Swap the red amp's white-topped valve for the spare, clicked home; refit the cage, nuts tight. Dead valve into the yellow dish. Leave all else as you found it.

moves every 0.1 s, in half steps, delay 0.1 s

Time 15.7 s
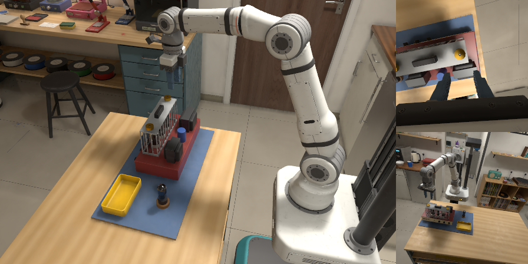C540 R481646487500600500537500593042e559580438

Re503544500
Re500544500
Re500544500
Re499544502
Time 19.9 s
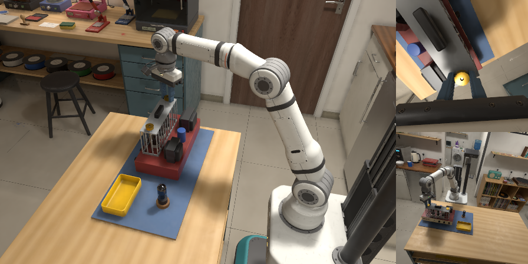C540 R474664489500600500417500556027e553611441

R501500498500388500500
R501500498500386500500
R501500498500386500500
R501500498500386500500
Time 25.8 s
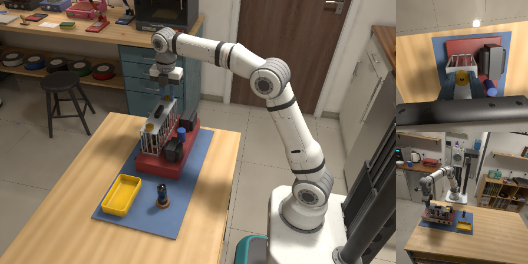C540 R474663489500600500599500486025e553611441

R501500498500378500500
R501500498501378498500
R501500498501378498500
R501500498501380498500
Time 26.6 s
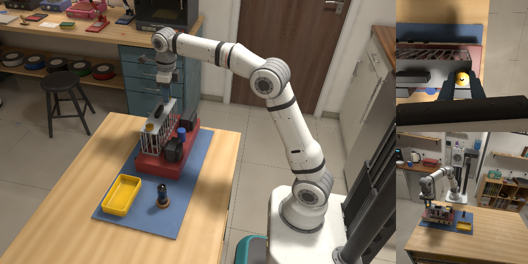C540 R474663489499600500505500600025e553611441

R503500500500380500500
R503500500501380498500
R503500500501380498500
R503500500501378498500
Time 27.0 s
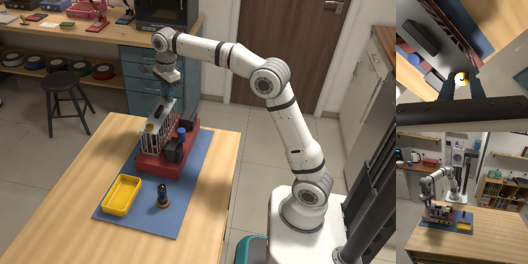C540 R474663489500600500422500563025e553611441

R503500500500378500500
R502500501501378498500
R502500501501378498500
R502500501500380497500
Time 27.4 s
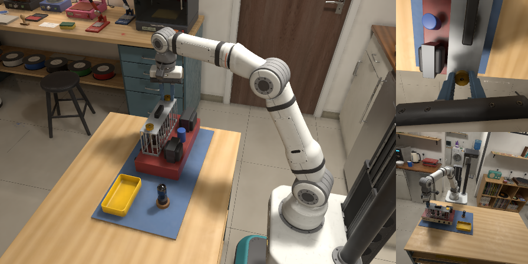C540 R474663489500600500400500495025e553611441

R502500501500388497510
R502500501501426498509
R500500500500468500500
hold
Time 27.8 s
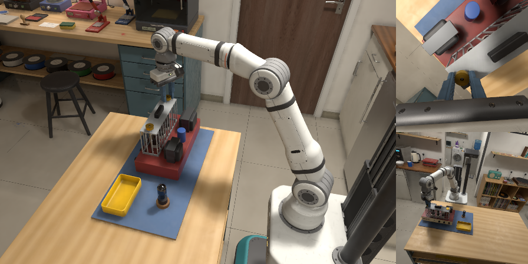C540 R474663489500600500428500430030e553611441

R500500500500506500500
R502500501500546500500
R501498498500590500500
R500498500500616500500
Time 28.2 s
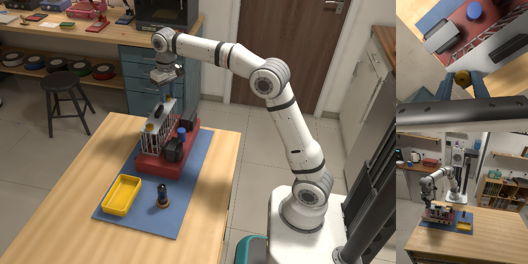C540 R474663489500600500423500436034e553611441

R500500500500620500500
R500500500500620500500
R500500500500622500500
R500500500500622500500
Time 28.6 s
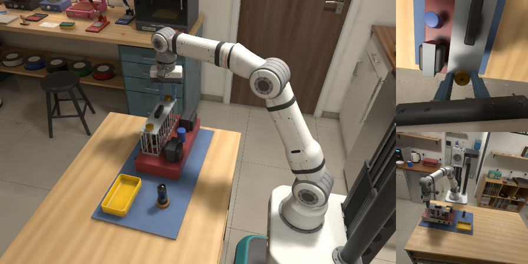C540 R474663489500600500401500511034e553611441

R500500500500620500500
R501500498500620500500
R501498498500620500500
R500498500500622500500
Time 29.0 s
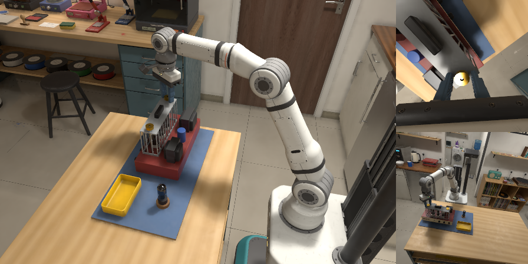C540 R474663489500600500450500587034e553611441

R500500500500622500500
R500500500500620500500
R500500500500620500500
R500498500500620500500
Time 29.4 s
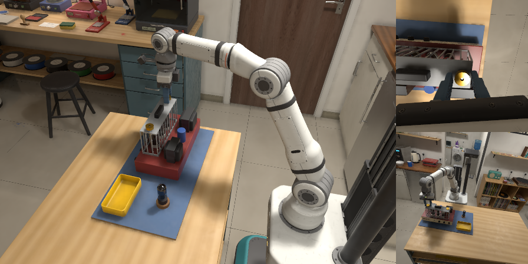C540 R474663489500600500521500598034e553611441

R500500500500622500500
R500500500500622500500
R502500501500620500500
R502500501500620500500
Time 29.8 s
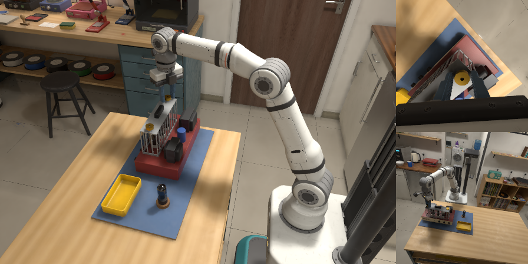C540 R474663489500600500586500550034e553611441

R500500500502620501500
R500500500502622501500
R500500500500620500500
R500498500500620500500
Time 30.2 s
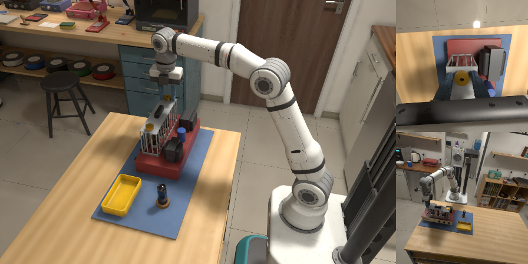C540 R474663489500600500595500470034e553611441

R500498500500620500500
R501500498502622501500
R502500501502622501500
R500500500500622500500
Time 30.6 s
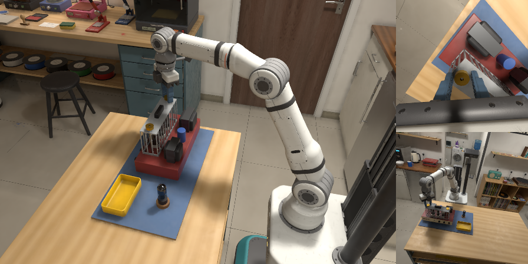C540 R474663489500600500542500409034e553611441

R500498500500612500500
R500500500500574500500
R501498498502532501500
hold
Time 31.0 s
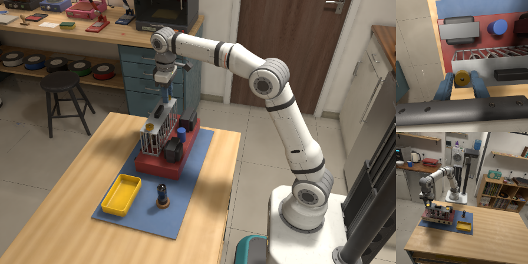C540 R474663489500600500470500405034e553611441

R500500500500500500480
hold
hold
hold
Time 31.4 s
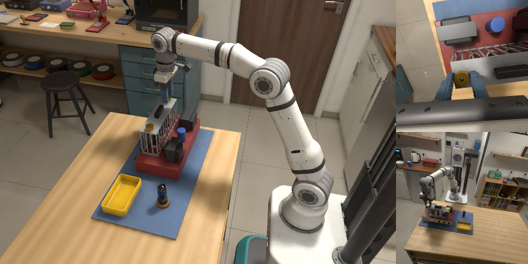C540 R474663489500600500469500405028e553611441

hold
hold
R500498500500454500500
R500498500500406500500
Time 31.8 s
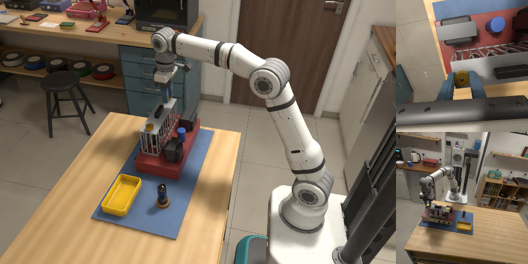C540 R474663489500600500470500405027e553611441

R500498500500380500500
R500498500500380500500
R500498500500380500500
R500498500500380500500
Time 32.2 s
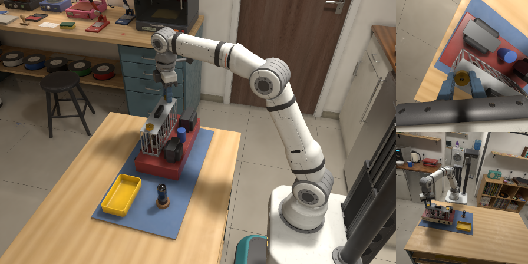C540 R474663489500600500548500412027e553611441

R500498500498378499500
R501498498498378499500
R501498498500378500500
R501500498500380500500
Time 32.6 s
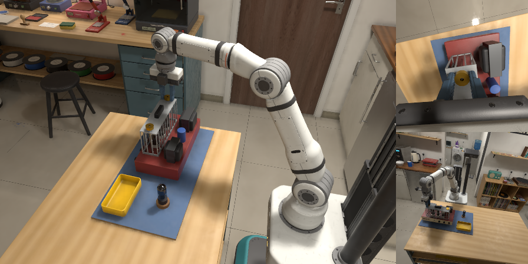C540 R474663489499600500599501487027e553611441

R501498498501380498500
R501498498501380498500
R501500498498378499500
R501500498498378499500
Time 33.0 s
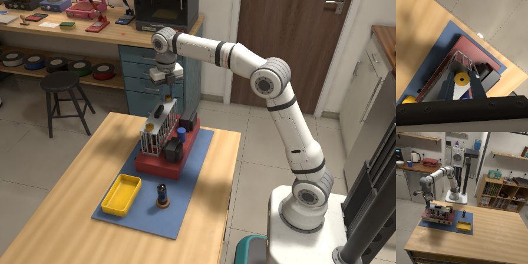C540 R474663489499600501583501556027e554611441

R501500498500378497500
R501500498501380498500
R501500498501380498500
R503500500501380498500
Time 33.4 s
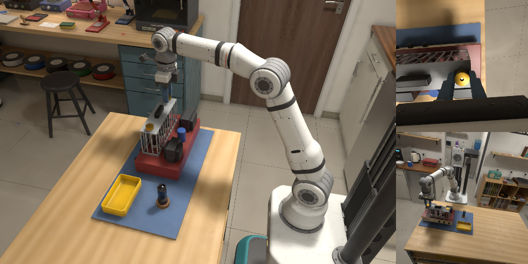C540 R474663489499600500504500600027e553611441

R503500500501378498500
R503500500501378498500
R503500500501378498500
R503500500500380500500
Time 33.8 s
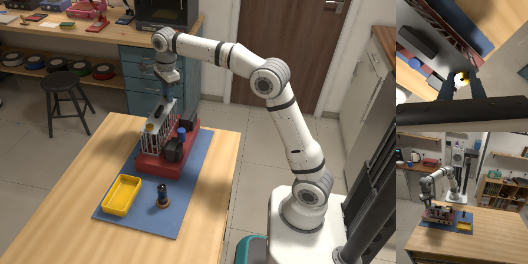C540 R474663489500600500436500577027e553611441

R503500500500380500500
R502500501500380500500
R502500501501378498500
R502500501501378498500
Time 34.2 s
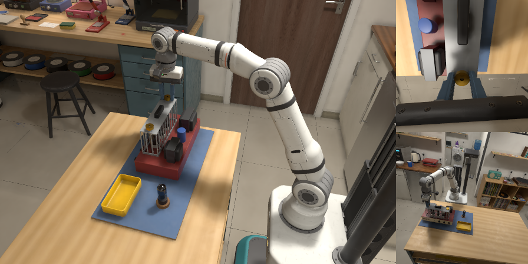C540 R474663489500600500400500505027e553611441

R502500501501380498500
R502500501498388499510
R502500501500424497507
hold
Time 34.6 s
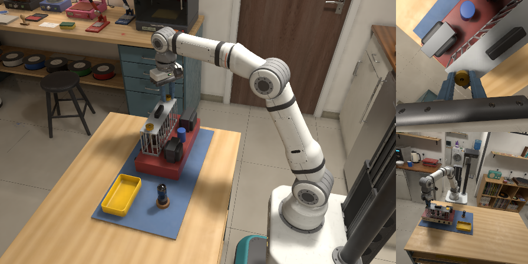C540 R474663489500600499426500433030e553611441

hold
R498498499500508500500
R500498500502546501500
R500500500502590501500
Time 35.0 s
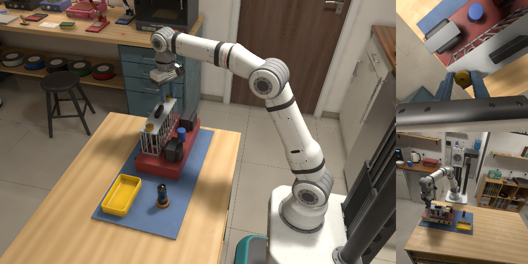C540 R474663489501600500428500431034e553611441

R501500498502616501500
R500500500500620500500
R500498500500620500500
R500498500500620500500
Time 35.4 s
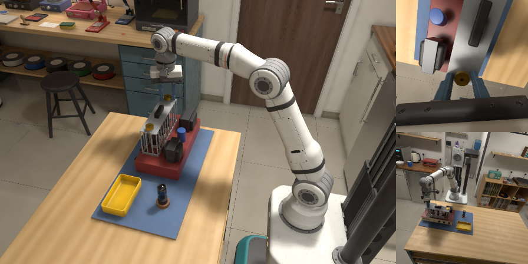C540 R474663489500600500400500501034e553611441

R500500500502622501500
R500500500502622501500
R500500500500620500500
R500500500499620502500
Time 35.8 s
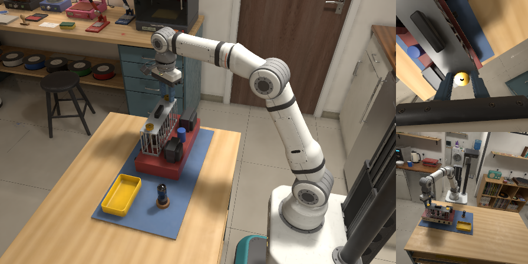C540 R474663489500600500434500575034e553611441

R500500500500620500500
R501498498500622500500
R501500498500622500500
R500500500502622501500
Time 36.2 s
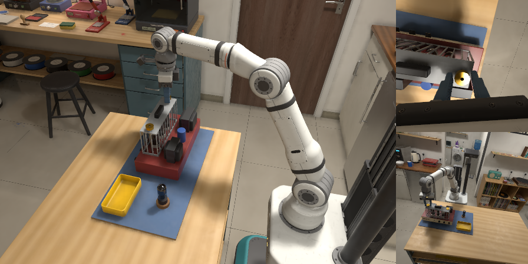C540 R474663489500600500521500598034e553611441

R502500501500620500500
R500500500500620500500
R500500500500620500500
R500498500502620501500
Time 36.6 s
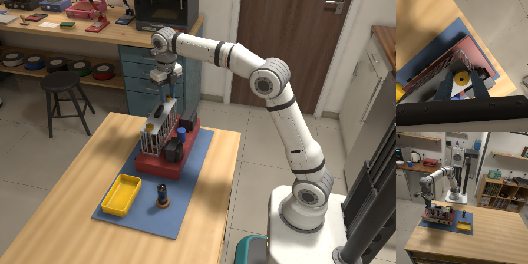C540 R474663489500600500586500551034e553611441

R500498500502622501500
R502500501500622500500
R500500500500620500500
R500500500500620500500
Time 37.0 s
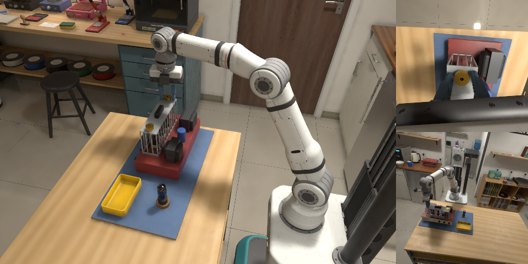C540 R474663489500600500598500480034e553611441

R500500500502620501500
R500500500502622501500
R500498500502622501500
R501498498500620500500
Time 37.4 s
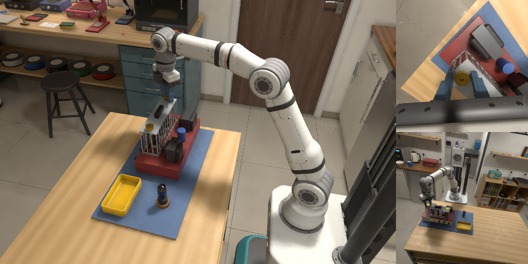C540 R474663489500600500542500409034e553611441

R501500498500620500500
R500500500502614501500
R500500500502576501500
hold
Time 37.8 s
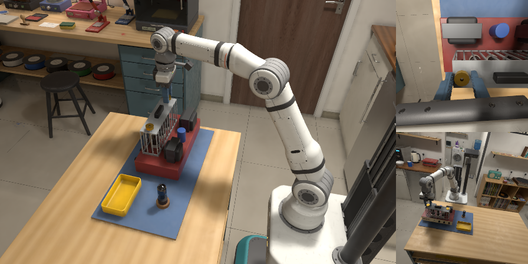C540 R474663489501600500474500403034e553611441

hold
R500500500500500500480
hold
hold
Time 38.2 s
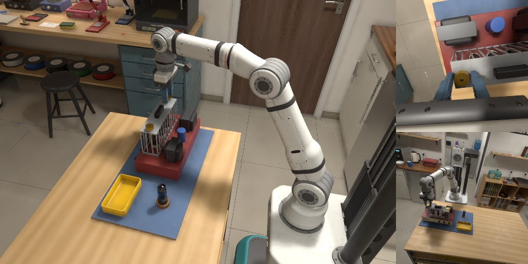C540 R474663489500600500469500405032e553611441

R500498500
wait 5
R500496500
hold
hold
R500496500500454500500
R500496500500406500500
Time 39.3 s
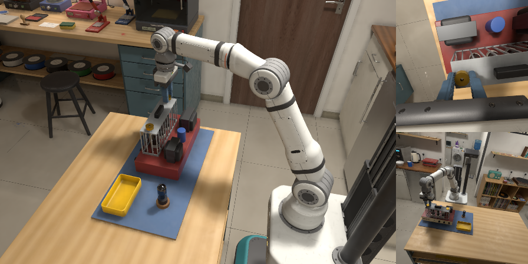C540 R474663489501600500469500405027e553611441

R500496500500380500500
R500496500498380499500
R500496500498380499500
R500496500498378499500
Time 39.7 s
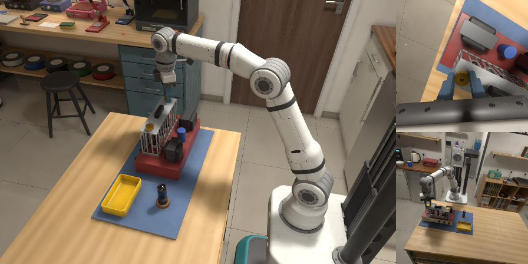C540 R474663489500600501548500412027e553611441

R501496498498378499500
R501496498498380499500
R501496498498380499500
R501496498498380499500
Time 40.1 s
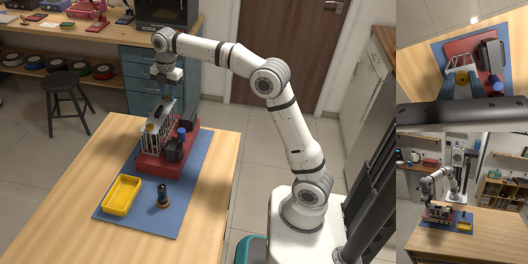C540 R474663490500600501597501476027e553611441

R501496498498378499500
R501496498498378499500
R501496498500378497500
R501496498501380498500
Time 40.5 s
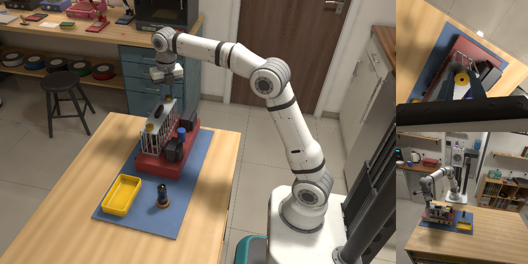C540 R474663489499600500583501556027e553611441

R501496498500380500500
R501496498500380500500
R501496498500378500500
R503496500500378500500
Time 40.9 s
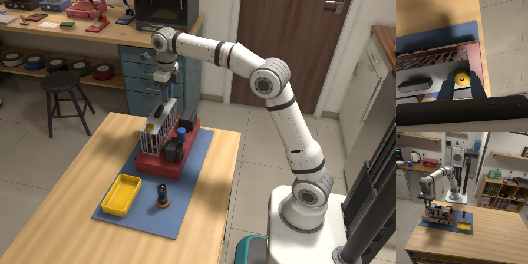C540 R474663489499600500515500599027e553611441

R503496500500378500500
R503496500501380498500
R503496500501380498500
R503496500500380500500
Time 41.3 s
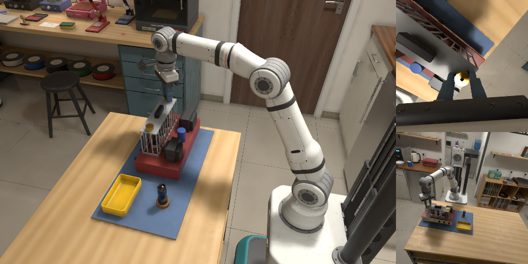C540 R474663489500600500445500583027e553611441

R503498500500378500500
R503498500500378500500
R502498501500378497500
R502498501501380498500
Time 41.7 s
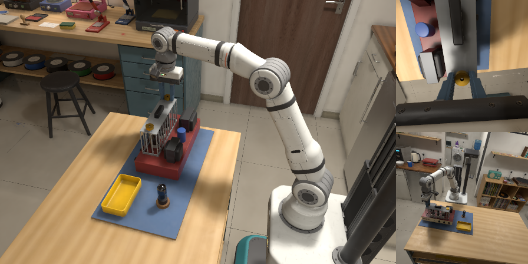C540 R474663489500600500401500515027e553611441

R502498501500380500500
R502498501500386500510
R500498500500424500507
hold
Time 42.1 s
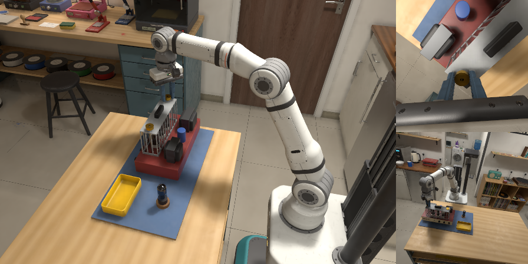C540 R474663489500600500421500438027e553611441

R500498500
R500500500500508500500
R500500500500546500500
R500500500500590500500
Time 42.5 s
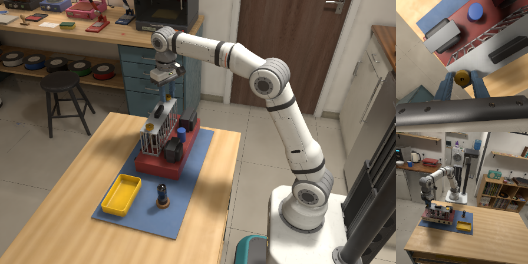C540 R474663489500600500430500429034e553611441

R500500500500614500500
R500498500500620500500
R501498498500620500500
R501500498500622500500
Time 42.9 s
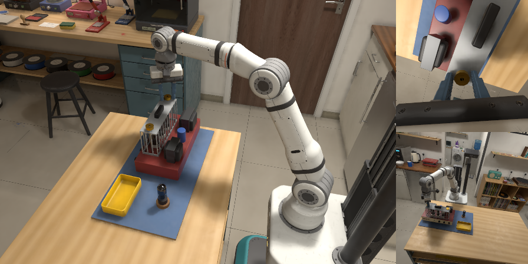C540 R474663489500600500400500490034e553611441

R500500500500622500500
R500500500500620500500
R500500500500620500500
R500500500500620500500
